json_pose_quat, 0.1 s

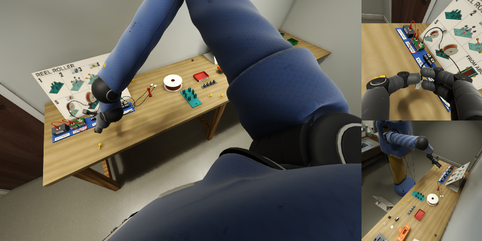R 693 119 978, 64 36 -68, 72 -60 35, 0, tips 0 -13 158, 15 6 159, -15 10 160. Base. Camera 120 -42 1560, 50 -29 -82, -50 -87 0
{"arm": {"position": [0.693, 0.119, 0.978], "rotation": [0.004, -0.799, -0.449, -0.399], "gripper": 0.000, "thumb": [0.000, -0.013, 0.158], "index": [0.015, 0.006, 0.159], "middle": [-0.015, 0.010, 0.160]}, "base": [0.000, 0.000, 0.000]}

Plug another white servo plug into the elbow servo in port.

{"arm": {"position": [0.732, 0.139, 0.980], "rotation": [0.009, -0.796, -0.328, -0.509], "thumb": [0.000, -0.009, 0.156], "index": [0.015, 0.005, 0.158], "middle": [-0.015, 0.006, 0.158]}}
